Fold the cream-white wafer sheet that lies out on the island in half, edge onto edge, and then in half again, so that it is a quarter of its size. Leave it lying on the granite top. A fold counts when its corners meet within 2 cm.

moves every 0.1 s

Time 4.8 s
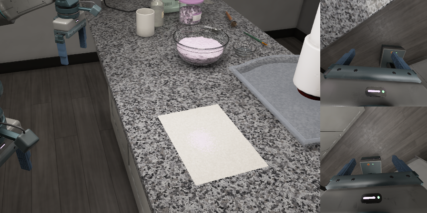C536 R431624352500600500470500405110e345591368 L434626490500600500470500405110e353604517

R498499499 L499498499
L502497497500500499500
L508495493499501497500
R499499499 L515493488498502495500
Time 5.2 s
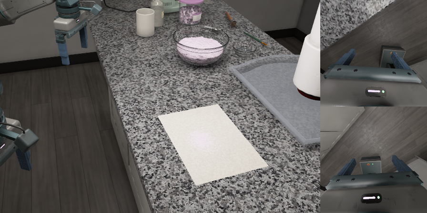C536 R431624352500600500470500404110e345591368 L436626489502600499470500405110e354604516

L523491483497503493500
L529490478497503492500
L534488475497503492500
L539486471497503492500
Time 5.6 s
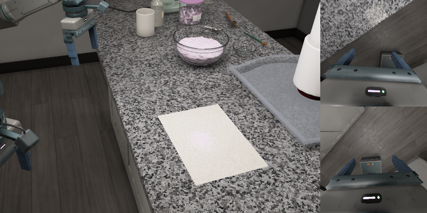C536 R431624352500600500470500405110e345591368 L446623482510599495466499406110e359603509

L544484467497503492500
L549482464497503491500
L553481461497504490500
L554480460497504490500
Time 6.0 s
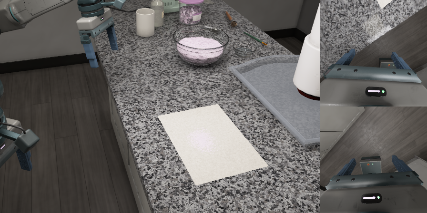C536 R431624352500600500470500405110e345591368 L464617469520598491462499407110e370599496

L555480459497504491500
R498498500 L553480461497503491500
L551481463497503492500
L545482467497502492500
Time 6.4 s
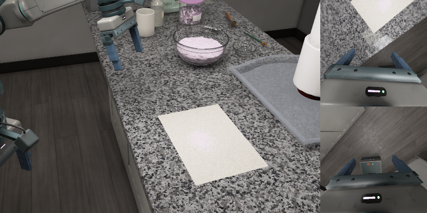C536 R431624352500600500470500405110e345591368 L483611456528595486458499409110e381590482

L539484471498502493500
L533487475498502494500
L528488478
L524490481499501496500
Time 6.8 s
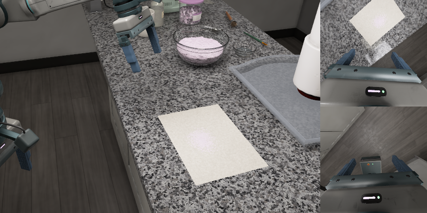C536 R431624352500600500470500405110e345591368 L495607447533593483456499410110e389580474

L521490484499501496500
L517492487
L512493490
L507495494
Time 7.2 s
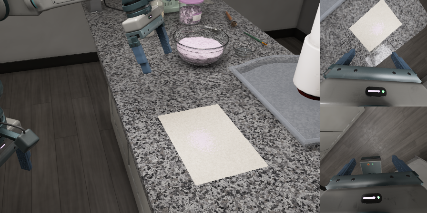C536 R431624352500600500470500405110e345591368 L501605442536592482456500410110e393574470

L502497497500500499500
hold
L498498500
hold
hold
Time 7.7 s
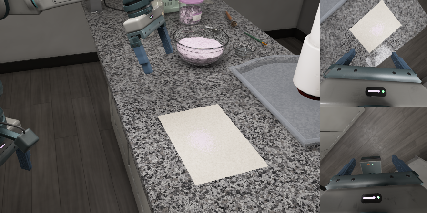C536 R431624352500600500470500405110e345591368 L501605442536591482456500410110e394573469

hold
hold
L497497500
hold
L497497499
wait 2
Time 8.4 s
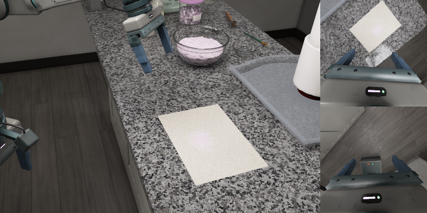C536 R431624352500600500470500405110e345591368 L501605442537591482456500410110e393573469

R499500499 L498499500
R499504499e502503498 L498503500e502501499
R498510499e502510498 L498510500e502508499
R498518500e502518498 L499517500e502516499
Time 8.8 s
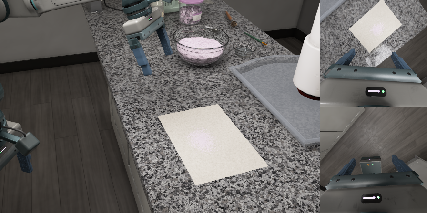C536 R431626352500600500470500405110e345593368 L501607442536591482456500410110e393574469

R499525500e502523498 L499524500e502521499
R499530500e501526498 L499529499e502524499
R499530500e501526498 L499530499e501525499
R498529500e501526498 L498529499e501525499
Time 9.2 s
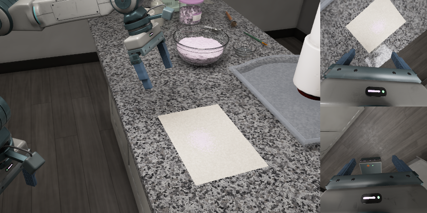C536 R431637352500600500470500404110e344602368 L501618442536591482456500410110e393583469

R498526499e502525498 L498526500e502524499
R498525499e502525498 L498524500e502523499
R499525499e502524498 L498523500e502523499
R499525500e502524498 L499524500e502522499
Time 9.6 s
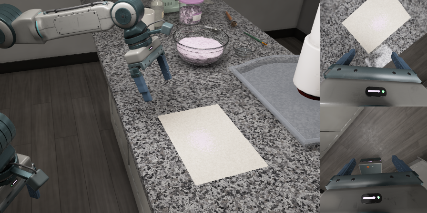C536 R431646352500600500470500404110e344611368 L501627442536591482456500410110e393593469

R499524500e502524498 L499524499e502522499
R499525500e502524498 L499525499e502523499
R499525500e502525498 L498524499e502523499
R499525500e502525498 L498524500e502524499
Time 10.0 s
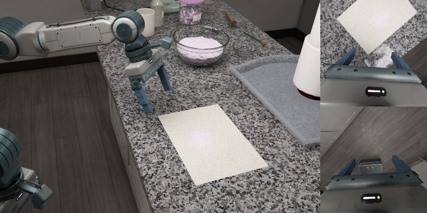C536 R431656352500600500470500405110e344620368 L501637442536591482456500410110e393602469

R499525500e502525498 L498524500e502524499
R498523499e502525498 L498523500e502523499
R498519499e503523498 L499519500e503522499
R498513499e503518498 L499513500e503516499
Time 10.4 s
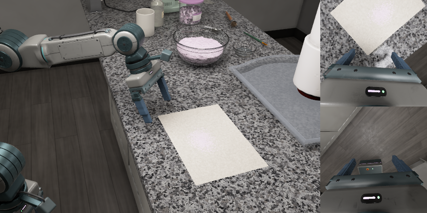C536 R431664352500600500470500405110e344630368 L501645442537591482456500410110e393611469

hold
R499501500
hold
hold
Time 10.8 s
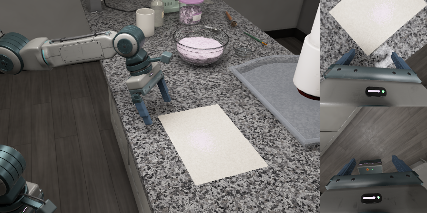C536 R431665352500600500470500405110e345632368 L501646442537591482456500410110e394614469

hold
hold
L504500499498500497483
L511501498497500494466
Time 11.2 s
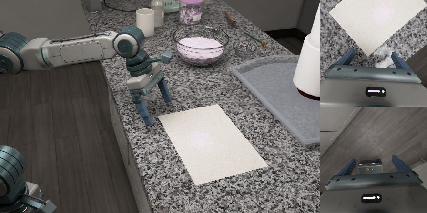C536 R431665352500600500470500405110e345632368 L502646442538591481456500410110e394614469

L520503497495500489500
L527504496493500486460
L530505496492499485479
L528506497493499486489
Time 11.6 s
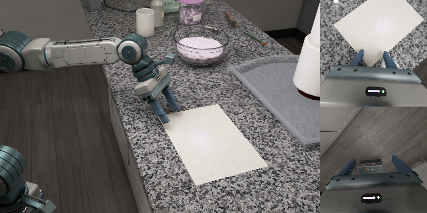C536 R431665352500600500470500405110e345632368 L512648441551582474456500410050e394613471

L520506497495499489500
L511507498497500493500
L504508498
L500508499
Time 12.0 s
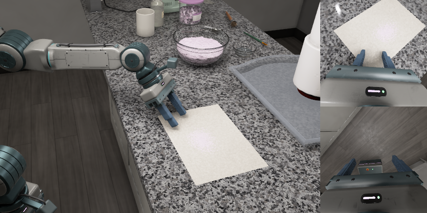C536 R431665352500600500470500405110e345632368 L516651440557577472456500410050e395612471

L498508500
L498506500
hold
hold
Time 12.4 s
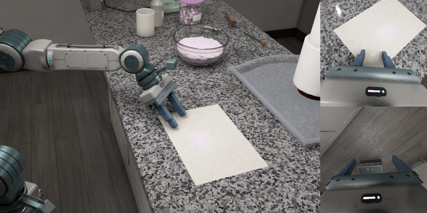C536 R431665352500600500470500404110e345632368 L516652440559576471456500410050e395612471

hold
L496504502
L493503505
L490502510
L487501515
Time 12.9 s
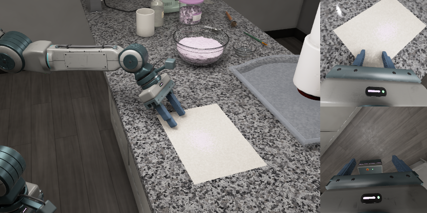C536 R431665352500600500470500405110e345632368 L515652441558576471456500410050e393615472

L484501522
L480501527
L475501533
L471501537
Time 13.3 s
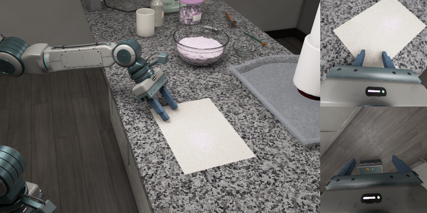C536 R431665352500600500470500404110e345632368 L509652450558576472456500410050e388623479

L468501543
L465501546
L463501549
L462501551
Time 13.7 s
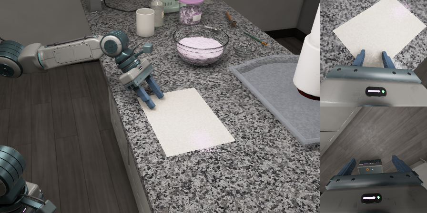C536 R431665352500600500470500405110e345632368 L499652465558576472456500410050e379632494

L461501552
L461501552
L462501551
L463501549
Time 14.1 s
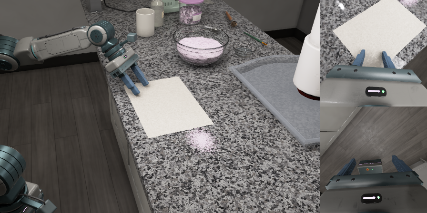C536 R431665352500600500470500405110e345632368 L486652483558576472456500410050e368636514

L466501545
L469501541
L473501535
L477501530
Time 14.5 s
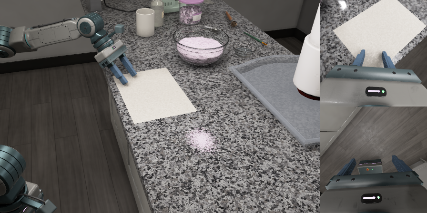C536 R431665352500600500470500405110e345632368 L476652498558576472456500410050e358634532

L482501522
L487501515
L492501508
hold
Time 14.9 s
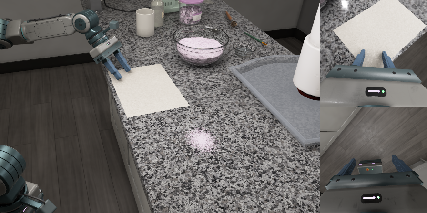C536 R431665352500600500470500404110e345632368 L471652504558576471456500410050e353631540

L498501501
hold
hold
L499496499502503502500
L500492498505506504514
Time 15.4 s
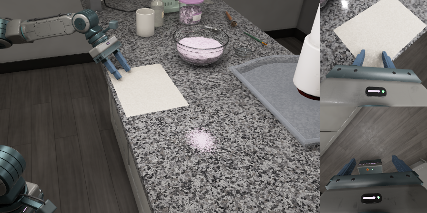C536 R431665352500600500470500404110e345632368 L471652504557577471455500411050e354631540

L503488495507510507500
L505487492509513509534
L509487488511516510500
L513489485513518511540
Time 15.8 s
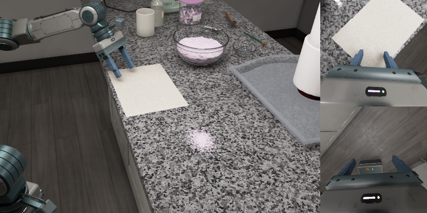C536 R431665352500600500470500405110e345632368 L473648502546584472443504418072e363629533

L516491482514519512533
L517492481515520513519
L518495481515520513500
L518498481515521513500
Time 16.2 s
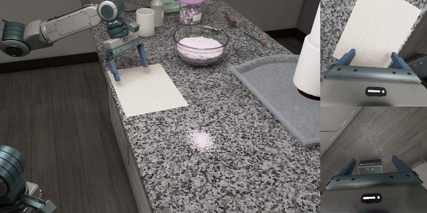C536 R431665352500600500470500404110e345632368 L480646496526594479424507435109e379625515

L519501481516522514500
L520503480517523514500
L518503482515521513500
L515504485513517511500
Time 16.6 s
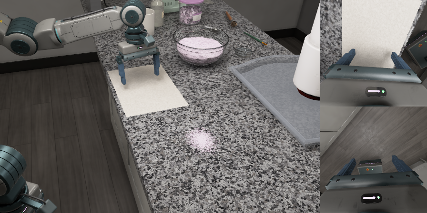C536 R431665352500600500470500405110e345632368 L487648490506600492409503459109e394612496

L508505491508511507500
L503506495
L500506499
L499505500501500499500
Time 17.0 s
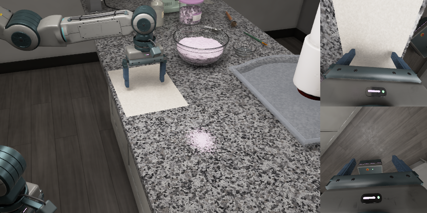C536 R431665352500600500470500405110e345632368 L489651487499600499405499468109e399605489

R499499500 L498503500
L498501499
L498499499500500500500
hold
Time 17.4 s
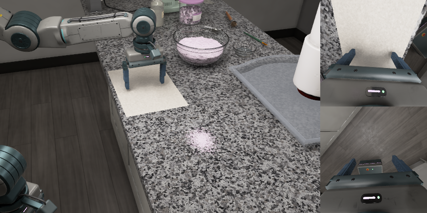C536 R431665352500600500470500405110e345632368 L489652487500600500405500468109e399605489

hold
L499499500
L499500500
L499502500
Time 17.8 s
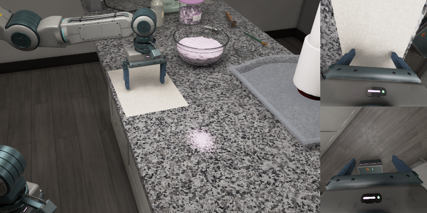C536 R431665352500600500470500405110e345632368 L490652488500600500405499468109e399605489

L498503499
L498504499
L498504499
hold
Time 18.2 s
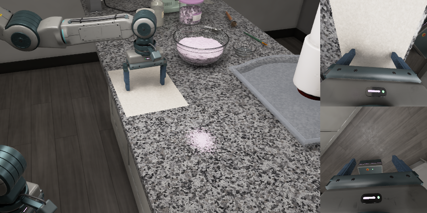C536 R431665352500600500470500404110e345632368 L490653488500600500405500468109e399605489

L498502500501501500500
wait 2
L498502500500500500500
L498502500500500500497
hold
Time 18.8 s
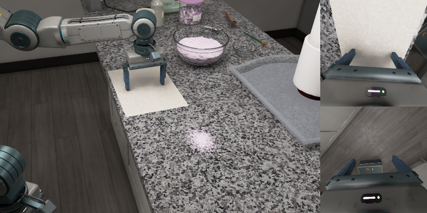C536 R431665352500600500470500405110e345632368 L490653488500600500405500468109e399605489

L498502501500500500494
hold
L497502502500500500497
hold
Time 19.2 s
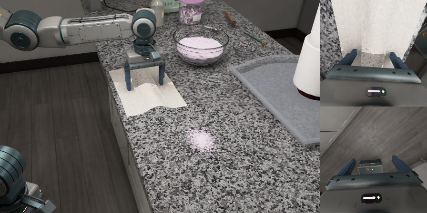C536 R431665352500600500470500405110e345632368 L490653488500600500405500469100e399605489

L497502502
hold
hold
L498502501
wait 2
L498502501500500500496
L498502502500500500490
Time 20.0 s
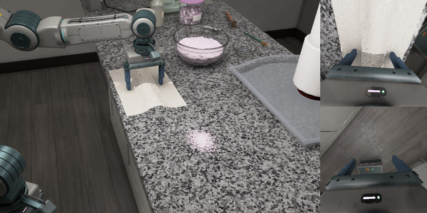C536 R431665352500600500470500405110e345632368 L489653488500600500405500469100e399605489

L497502502
L497502503500500500490
hold
L497501502500500500490
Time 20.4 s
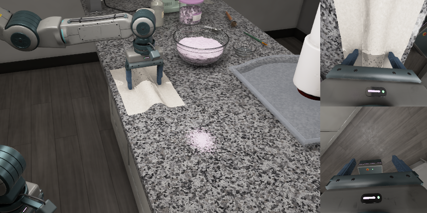C536 R431665352500600500470500404110e345632368 L489653489500600500405500469090e398606490

L497501502501500500490
L497501502501500500490
L498501502
L498501502500500500490
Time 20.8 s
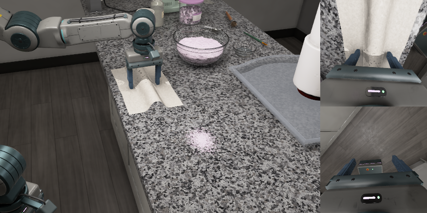C536 R431665352500600500470500405110e345632368 L489653489500600500405500469071e398606490

L498501503500500500490
L497501503500500500490
L497501502500499500490
L497501502500499500490
